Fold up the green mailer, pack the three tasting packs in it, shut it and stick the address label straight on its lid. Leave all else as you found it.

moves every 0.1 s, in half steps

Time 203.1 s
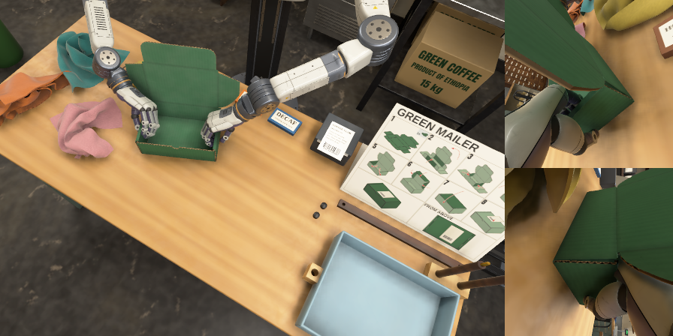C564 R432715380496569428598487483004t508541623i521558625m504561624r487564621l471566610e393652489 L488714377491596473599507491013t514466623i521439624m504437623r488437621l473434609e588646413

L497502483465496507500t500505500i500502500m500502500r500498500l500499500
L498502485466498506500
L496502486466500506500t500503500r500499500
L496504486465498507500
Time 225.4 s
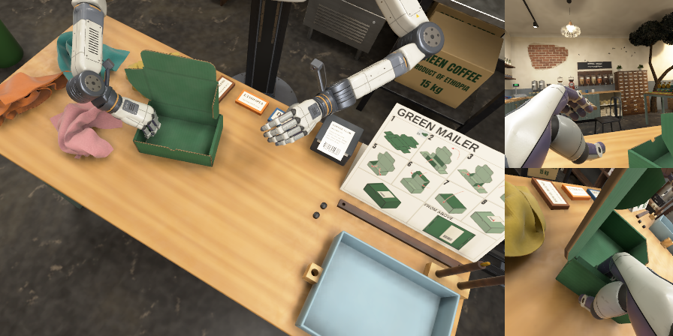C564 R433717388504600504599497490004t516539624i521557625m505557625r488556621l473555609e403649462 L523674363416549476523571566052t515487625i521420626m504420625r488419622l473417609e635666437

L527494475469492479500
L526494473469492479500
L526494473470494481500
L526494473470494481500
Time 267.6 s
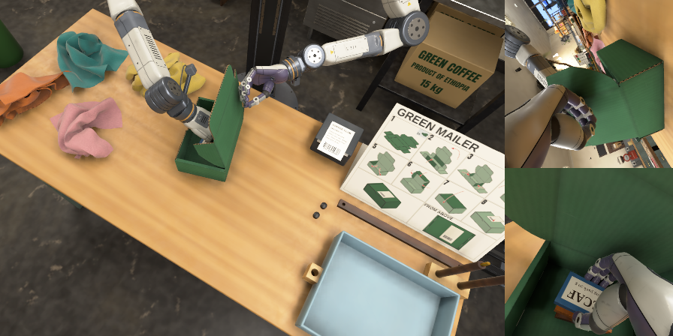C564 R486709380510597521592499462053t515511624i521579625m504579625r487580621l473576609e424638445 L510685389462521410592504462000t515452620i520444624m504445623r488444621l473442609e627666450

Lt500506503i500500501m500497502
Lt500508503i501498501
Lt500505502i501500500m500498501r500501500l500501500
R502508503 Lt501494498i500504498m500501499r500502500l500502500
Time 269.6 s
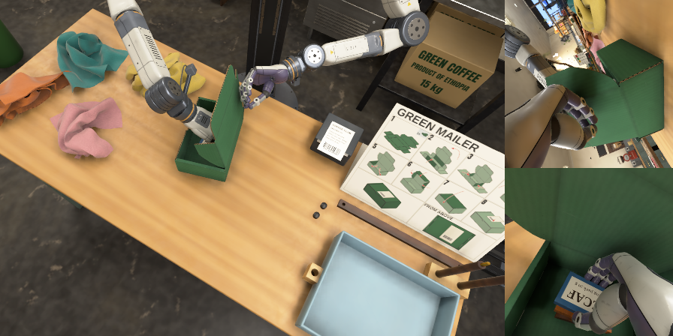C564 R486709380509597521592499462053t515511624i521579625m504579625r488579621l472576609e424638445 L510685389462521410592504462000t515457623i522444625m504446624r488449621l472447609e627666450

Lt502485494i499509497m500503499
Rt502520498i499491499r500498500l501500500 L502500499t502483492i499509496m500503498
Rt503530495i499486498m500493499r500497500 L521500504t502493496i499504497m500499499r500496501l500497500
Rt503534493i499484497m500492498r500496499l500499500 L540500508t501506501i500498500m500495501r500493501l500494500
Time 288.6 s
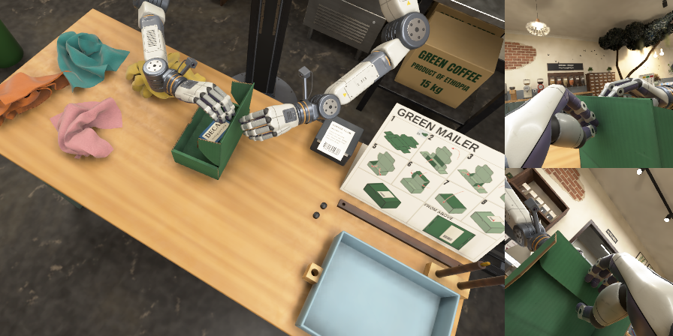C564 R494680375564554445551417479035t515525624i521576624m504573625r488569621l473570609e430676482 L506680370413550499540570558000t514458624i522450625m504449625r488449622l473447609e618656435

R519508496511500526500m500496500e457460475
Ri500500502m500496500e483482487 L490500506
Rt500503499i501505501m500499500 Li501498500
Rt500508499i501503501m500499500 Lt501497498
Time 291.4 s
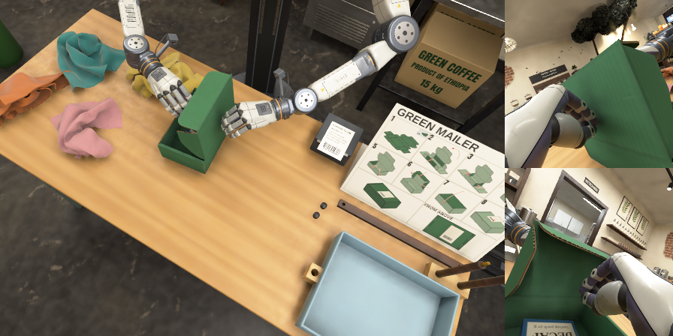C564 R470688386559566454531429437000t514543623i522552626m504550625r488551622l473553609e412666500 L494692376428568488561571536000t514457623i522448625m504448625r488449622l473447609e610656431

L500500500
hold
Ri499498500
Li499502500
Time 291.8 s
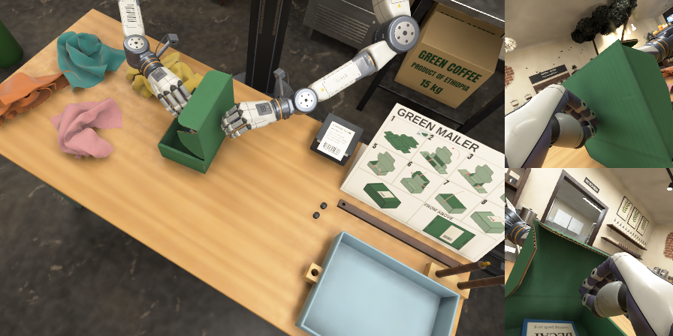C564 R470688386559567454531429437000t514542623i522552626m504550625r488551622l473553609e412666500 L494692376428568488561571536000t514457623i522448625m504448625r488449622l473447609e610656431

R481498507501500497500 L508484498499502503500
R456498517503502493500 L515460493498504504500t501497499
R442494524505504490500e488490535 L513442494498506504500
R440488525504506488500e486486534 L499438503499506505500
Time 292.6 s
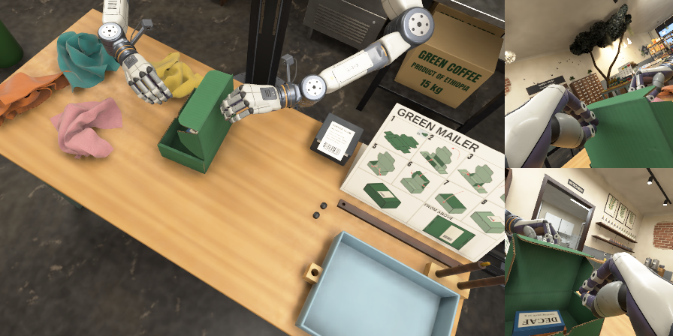C564 R452683393564561454520429433000t514542623i521551626m504550625r488551622l473553609e408663511 L494673376423564491559575529000t514457623i522448626m504448625r488449622l473447609e614647427

L487502506484526519500
L483508506480526517500
L473510509478522513500
L466512513476518510500
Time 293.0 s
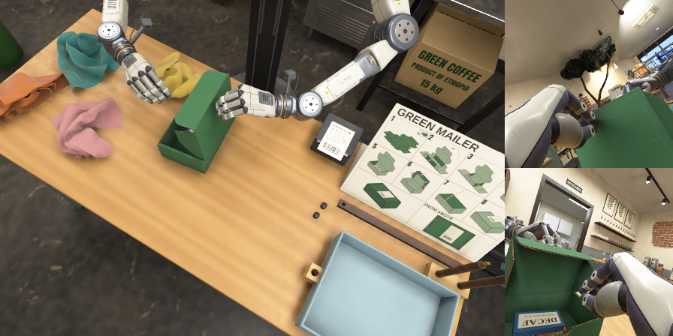C564 R451683393564561454519429432000t514542623i521551626m504550625r488551622l473553609e408663511 L491673378415553498553584509000t514457623i522448626m504448625r488449622l473447609e605653427

L459516518474514507500
L458522519477510505500
L459530518485506502500
L463534516491502501500
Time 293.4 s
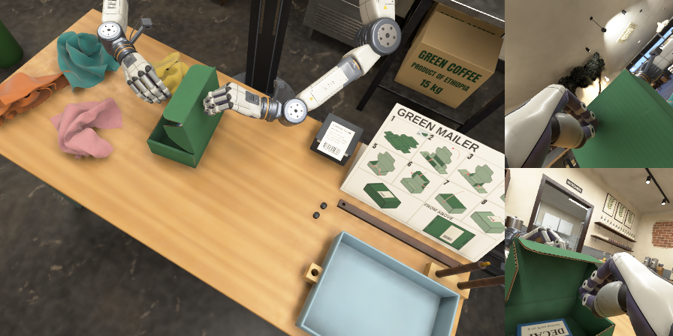C564 R451683393564561454519429432000t514542623i521551626m504550625r488551622l473553609e408663511 L482677382413548497548587489000t514457623i522448626m504448625r488449622l473447609e595657428

L466538513
L470542511
L479530508
L490514503
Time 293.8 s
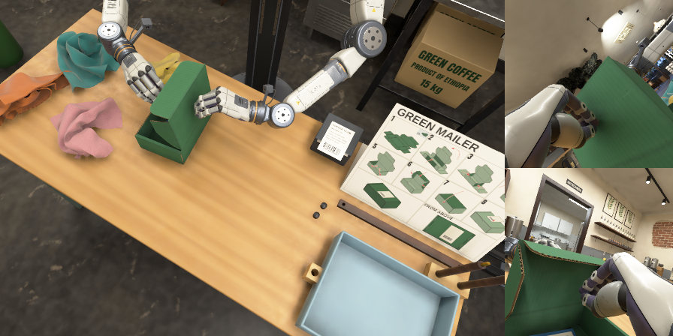C564 R451683393565561454519429432000t514542623i521551626m504550625r488551622l473553609e408663511 L476685384412548496548587488000t514457623i522448626m504448625r488449622l473447609e588660430

hold
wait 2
Ri500497499
L500498500
R480516498505506501500 L502484499497500502500
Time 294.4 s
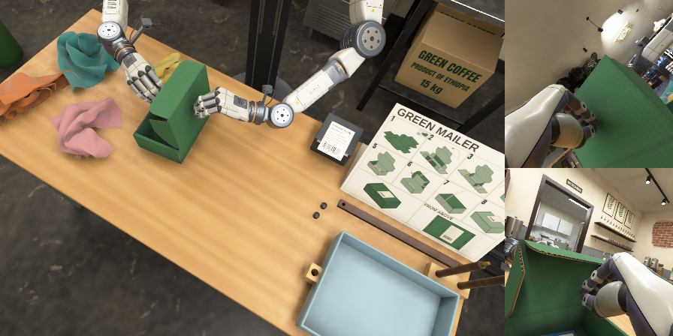C564 R451683393565561454519429432000t514542623i522551626m504550625r488551622l473553609e408663511 L475685384413548496548587488000t514457623i522448626m504448625r488449622l473447609e588660430

R456536496513516502500 L502462499494502501500
R439548504518524503500 L502448499494502501500
R435548516518526503500 L500444500
R437548524518526503500 L501460502
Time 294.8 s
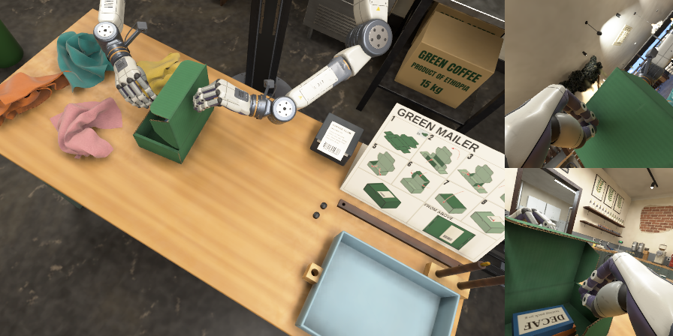C564 R440692395557567452509437423000t514542623i522551626m504550625r488551622l473553609e407660515 L476676384412547495547587484000t514457623i522448626m504448625r488449622l473447609e592657428

R446548526517524501500 L501482502
R460556519517524501500 L500498500
R478562511517524501500
R500550500513518502500 L497500499i500503499
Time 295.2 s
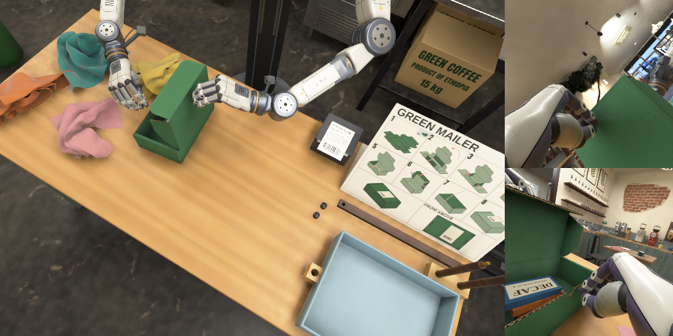C564 R431704399548574452495448415000t514542623i522551626m504550625r488551622l473553609e406659520 L476674384412547495547587484000t514457623i522448626m504448625r488449622l473447609e593656427

R519522493 L496500500
R532502488 L493502504492502502500
R537498484 L491504505482504501500
R539500483 L493506504477506500500t501496499i499502499
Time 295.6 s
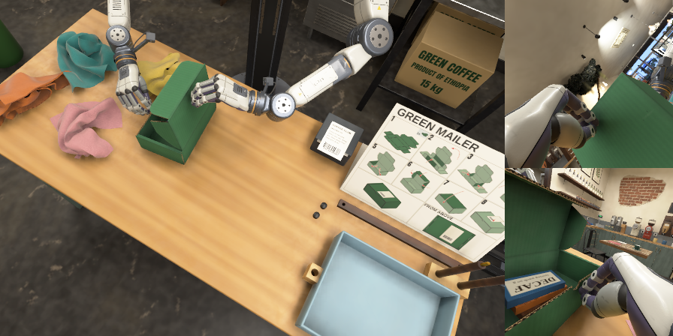C564 R436707396546575452492450414000t514542623i522550626m504550625r488551622l473553609e406659517 L474674385411546494546586478000t514457623i522449626m504448625r488449622l473447609e591657427

R540500485i500499499 L497508502474506495500
R542500484 L498510501472506492500
R542500484 L499512503470506490500
R542500484500500500500 L500516500473506490500
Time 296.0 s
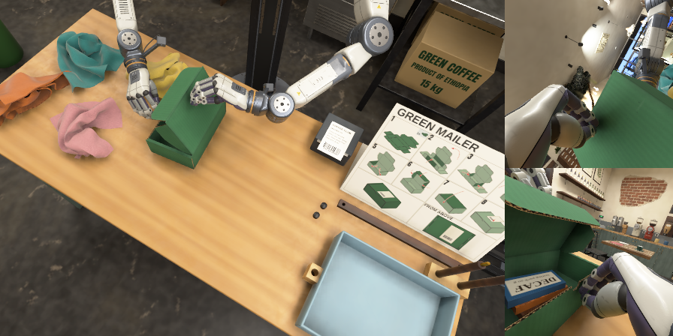C564 R444706393545575452492450414000t514542623i522551625m504550625r488551622l473553609e405659512 L474676385413548488549577460000t513457623i521449626m504448625r488449622l473447609e590654426

R540500485 L500520500479504492500t501497499
R519488496 L500516500488504496500
R490472511 L498508501495502499500i500501500
R479456515 L493510504
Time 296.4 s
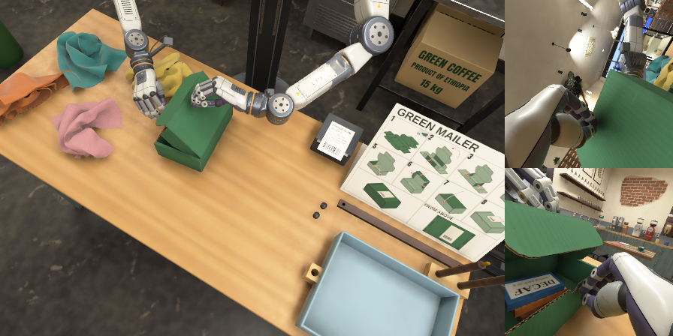C564 R448704392545575452492450414000t514542623i522551625m504550625r488551622l473553609e403655510 L475679385415550485550571450000t513457623i521448626m504448625r488449622l473447609e589653425

R485446514 L484522508i500502499
R498440508 L485522507
R505440504
R514442501
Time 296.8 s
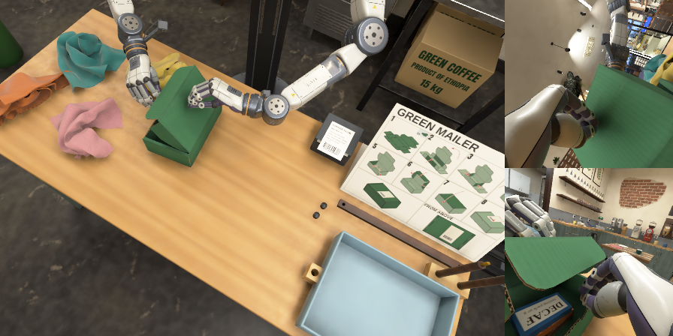C564 R447692394545575452492450414000t514542623i522551625m504550625r488551622l473553609e396642510 L472682386415550485550571450000t514457623i522448626m504448625r488449622l473447609e587655426

R524444497
R520462498
R509484499
hold
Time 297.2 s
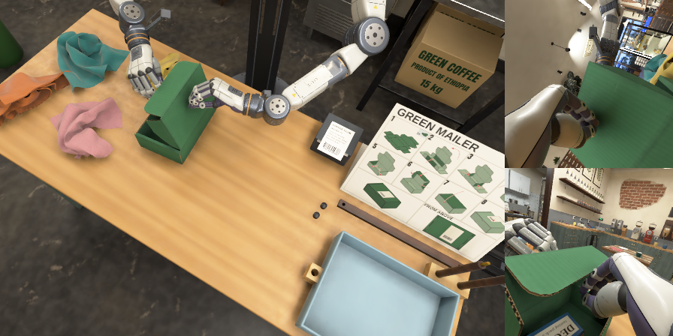C564 R450684394545575452492450414000t514542623i522551625m504550625r488551622l473553609e392634506 L473682386415550485550571450000t513457623i522449625m504448625r488449622l473447609e587655426

L496502500
R502500499
hold
hold
Lt501497499
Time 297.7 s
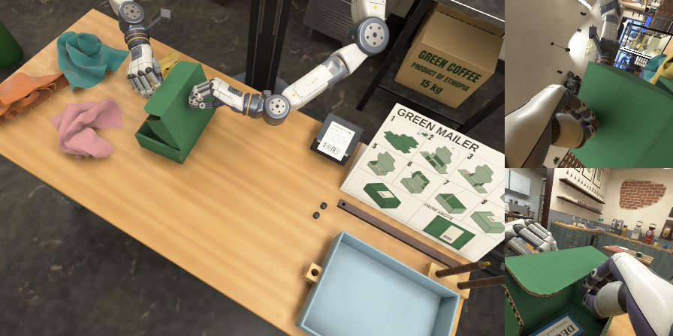C564 R450684394546575452492450414000t514542623i522551625m504550625r488551622l473553609e392634506 L473682386415550485550571450000t513457623i522450625m504448625r488449622l473447609e587655426

R493496504500500500500 L497502499505500501500
R477482512498500497500 L498506497518498506500i501500500
R465468519495498496500 L500508493527496507500
R469456519494496494500 L505508492533496508500i500501500
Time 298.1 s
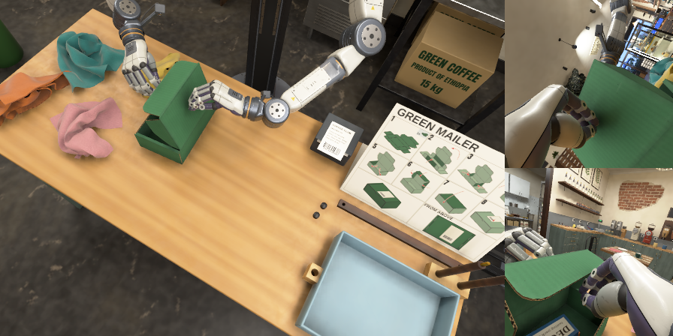C564 R446680396547573451491448415000t514542623i522551625m504550625r488551622l473553609e392633511 L473683385413549489549577459000t514457623i523448626m504448625r488449622l473447609e585657427

R481446511494498494500 L505508492531496509500
R495442503494498494500 L505510492528496508500
R509444495494498494500 L504518491522498505500i499502499
R525456487496498493500 L504530491
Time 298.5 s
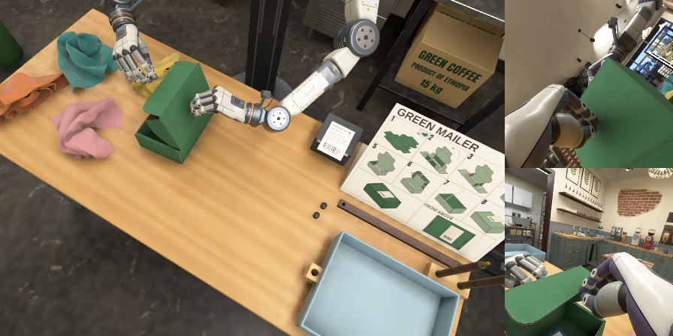C564 R445668397551569449490445417000t514542623i522551625m504550625r488551622l473553609e391629515 L474685384411546497545586477000t514457623i522448626m504448625r488449622l473447609e582659429

R538470482496498493500e497496472 L500530493503500501500
R548492478494498494500t501503500 L500518496
R544512480494500494500 L496508500502498499500
R523528491496508493500 L489506504507498500500
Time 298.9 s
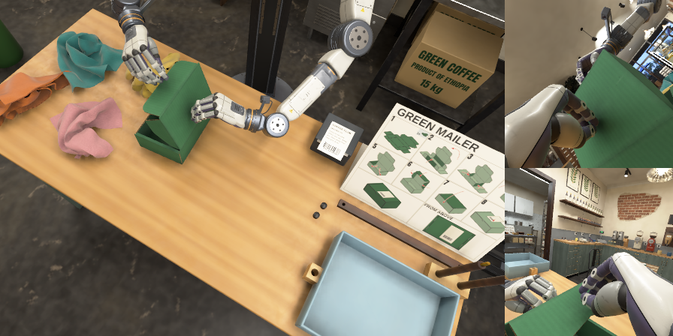C564 R453665393555565447489442419000t514543623i522552625m504550625r488551622l473553609e392632509 L473689383411545498545587479000t514457623i522448626m504448625r488449622l473447609e579660430

R503538501497514490500i499497499 L479508508512498500500
R492542507498516489500 L476510510513496499500
R490542506498516489500 L476510510511496498500
R488544507500514488500t502510496i499491497m501497498 L479510508i500501500
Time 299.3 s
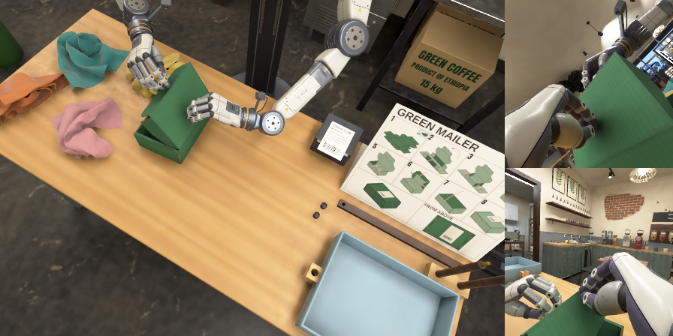C564 R453672394553560439476442422000t514545623i522553626m503551625r488551622l473553609e396644513 L470690384411546499545588487000t513457623i521450625m504448625r488449622l473447609e577661431

R487546506502512487500t504522490i498484493m501493496 L477512509502500496500
R484550505503510489500t505530483i497479490m501491495 L477514509500502496500
R489556504504506488500t505528484 L476516510497502490500
R495558503505504485500i495481491 L474514511494500483500i501498501
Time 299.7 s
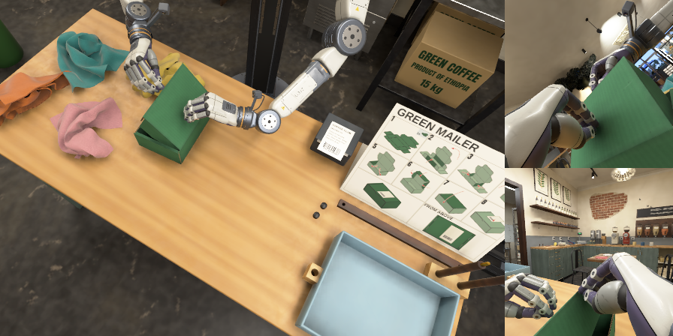C564 R447678396552554434464444425000t514550621i522551625m504550624r488551622l473553609e404655521 L468692385413549499549586487000t512459624i521452624m504448625r488449622l473447609e575661431

R498556501507502484500t505524486 L472512512492498475500t502493498i500499500m500501499
R499552498507500484500 L471512513491498470500t505480492i499506497m500505498
R502544499505498485500 L471512513491498473500t507469485i499512494m501508496
R499522498 Lt507468483i498517492m501509495
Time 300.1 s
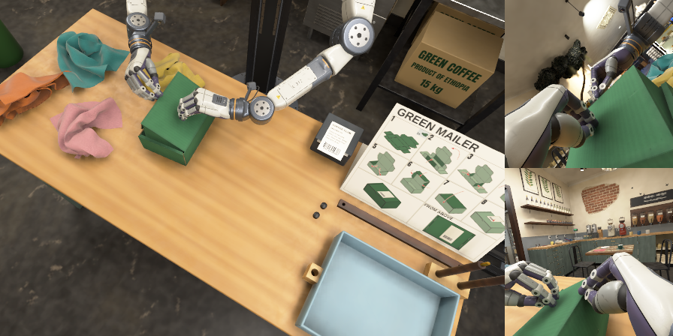C564 R445687397556551435458450425000t514551621i523549625m503550624r488551622l473553609e415667526 L464693387422562495562576484000t512454622i521450625m503448625r488449622l473447609e579656427

R502508499 Lt508470484
hold
Li500519491
L499504503495502496500
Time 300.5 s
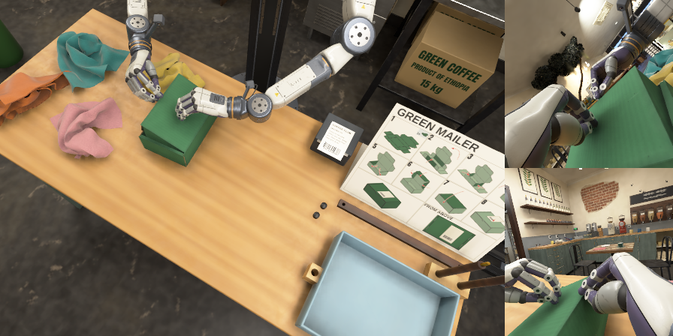C564 R445689397558550435457451424000t514551621i523549625m503550624r488551622l473553609e416668527 L463694387424565493565574483000t511450621i520450625m503446626r488449622l473447609e579656427

L500504504484506489500
L502502503474510481500t507476486i498515492
L503502501473510474500t505488494i498507496m501507496r500498500l499498500
L503502498476506468500t504507501i500493500m501499498r500493500l499494500
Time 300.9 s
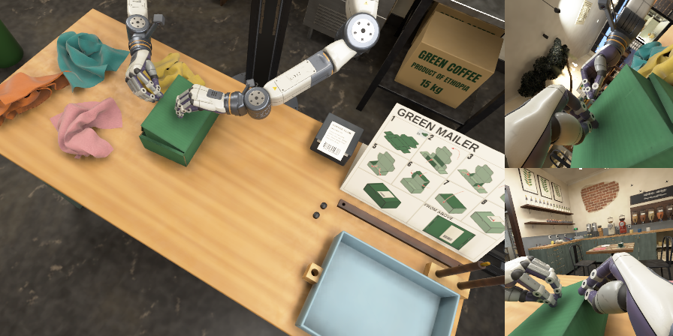C564 R445689397558550435457451424000t514551621i523549625m503550624r488551622l473553609e416668527 L463694388432572487572562469000t511449621i521452624m503445626r488449622l473447609e580650423

L503500498479504466500t503517503i501488503m500496500r500492500l500492500
R498500501501500502500 L503498498483502468500t503519503i501488502m500494500r500492500l499492500
R495502503501500506500t505522488i496484492 L503498498488500472500i501488502m500494500r500494500l500494500
R490502503503502510500t503514492i498489495m501494497 L503500498491500482500t500510501i501489501m500494500r500494500l500493500
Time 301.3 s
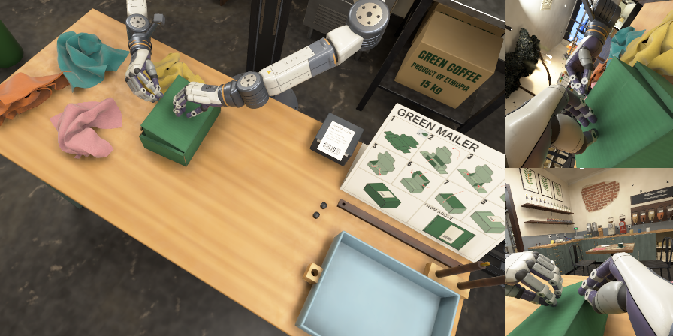C564 R445689397557551436458451424000t514551621i523549625m503550624r488551622l473553609e415666526 L465694387449583477583540461012t514467624i521441626m504439626r488439622l472437609e578634416

R489504504503502510500t502506497i498493498m501496499 L503502498t500505500i500491500
R488504503503500510500t500497500i498498500m500498500 L503504498t500506500i500489500m500495500r500495500l500494500
R492508502504500511500t499493501i498501500m500499500 L505504497t501504500i499491499r500496500
R494508501504502511500i499501500 L504504495t501505500i499490499m500495499r500494500l500495500
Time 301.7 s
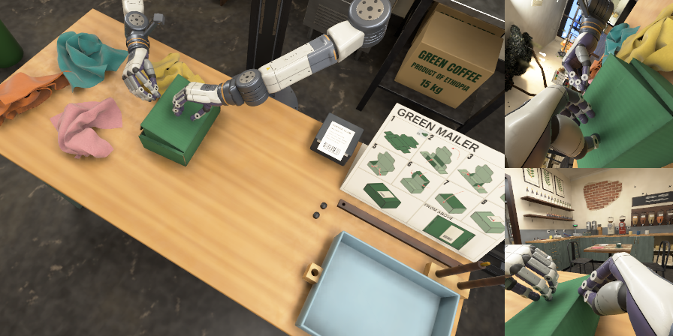C564 R443690398552557437461450423000t514548621i523549625m503550625r488551622l473553609e408660525 L466694386452584476584537460026t514474624i521431625m504433625r487433622l472430609e578632415

R494510501504502511500e474470488 L504504495m500497500r500496500
R497510502505500509500m500501501e480476486 L505504497t500505500i499492500m500495500r500495500l500495500
R498510501505500509500t499496501i501500500e480474486 L505504497
R500512500504500511500 L505502497t500505500i500495500m500494500r500495500l500495500
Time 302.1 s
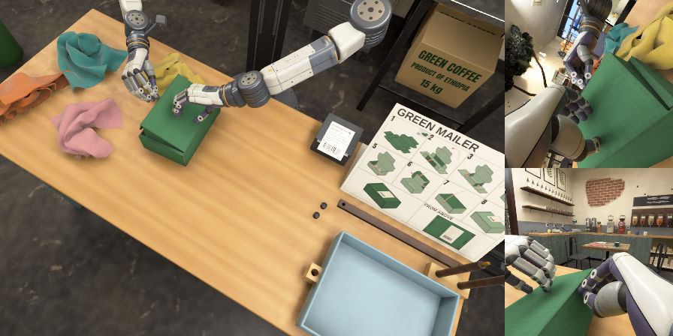C564 R441692398547563438464450421000t514547620i523550625m503550625r488551622l473553609e404654523 L467695386452584476584537460038t515478624i520423624m504428625r487427622l472425609e579633416

R500512500504502511500 L507504496i501497501
R500512500504502511500i500501501 L507504496t501506501i501496501m500495500r500495500l500495500
R500512500504500511500 L507504496i501498501
R500512500503500510500 L507502496t500506500i501496500m500495500r500495500l500495500
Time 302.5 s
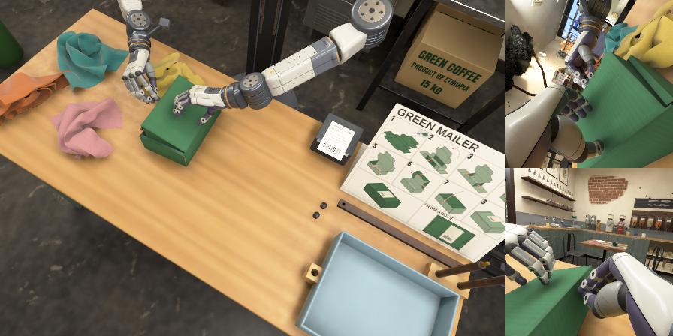C564 R441694399541568440467450420000t514547620i524550626m503550625r488551622l473553609e400649519 L469696385452584476584537460049t515484625i521418625m504422625r487422622l472420609e580633416

L507502496501500502500i500498500
R502502499 L507502496503500505500t500506500i500497500m500495500r500494500l500497500
R502498499 L509502495504500507500t500504500i500499500r500496500l500497500
R500496500 L509502495505500509500t500505500i500497500m500495500r500495500l501497501
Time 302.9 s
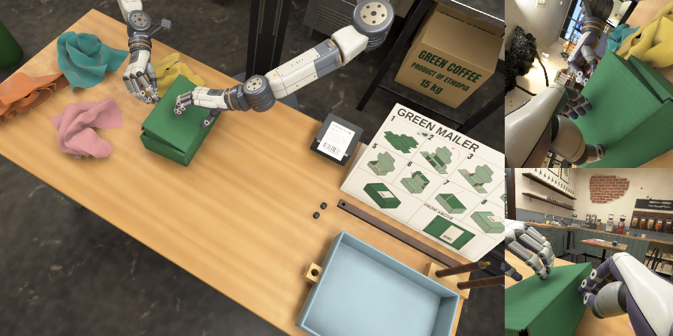C564 R441695399540570440468450420000t514546621i524551626m503550625r488551622l473553609e399648518 L470696384450583478583540461059t515490625i521415625m504417625r487416622l472415609e582636416

Rt499496500 L509502495504500511500
R499496498 L509504495504500511500t500505500i500495500m500494500r500495500l500497500
R499496498 L507506496506500513500i500496500l499496499
R500496500 L505506497509500518500i500496500l499496499
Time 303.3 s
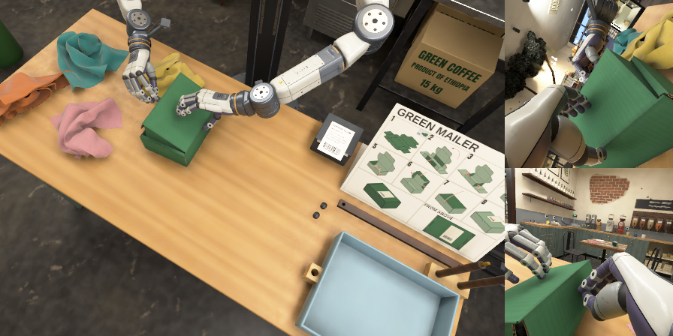C564 R441694399540570440468450420000t514545620i524551626m503550625r488551622l473553609e399647518 L471696383444580480580547462068t515494624i521411625m504412625r487412622l473412610e584642419

R500496500t499499501 L503508498512500523500
R500496500 L502510499512500528500
Rt500509497i499495498m500497498 L500510500510500524500
R502500499t499507498i499496499m500498499 L500508500508498516500i500501500
